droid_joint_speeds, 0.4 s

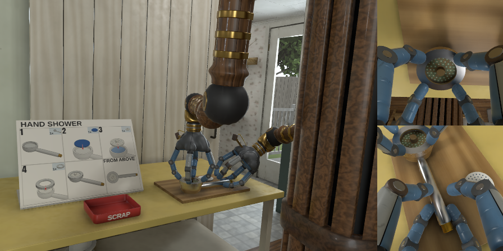R joints -25 5 23 68 51 -72 37, 574 6 45, 10 76 -64, 64 -54 -54, 40, tips 0 -30 179, 30 0 179, 0 30 179, -30 0 179. L joints -10 1 0 91 0 -92 161, 533 159 71, -1 0 -100, 87 -48 0, 70, tips 0 45 176, 47 1 177, 1 -45 177, -47 0 177. Torso joints 653. Camera -520 546 416, 94 -32 -13, -32 -95 6

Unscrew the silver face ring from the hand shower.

[0.00, 0.00, 0.00, 0.01, 0.00, 0.00, 0.00, 0.87, 0.000, 0.000, 0.000, 0.000, 0.000, 0.000, 0.000, 0.000, 0.000, 0.000, 0.000, 0.000, 0.00, -0.01, 0.00, 0.07, 0.00, -0.06, 0.00, 0.72, 0.000, 0.000, 0.000, 0.000, 0.000, 0.000, 0.000, 0.000, 0.000, 0.000, 0.000, 0.000, 0.001]
